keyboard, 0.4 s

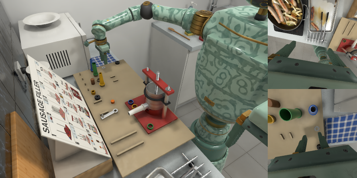R -194 605 939, 1 100 -1, -53 2 85, 38. L 226 318 138, 0 100 0, -48 0 87, 110. Base. Camera 730, -1 67 74, 100 1 0

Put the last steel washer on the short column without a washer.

R> a9 f22 w12 e2
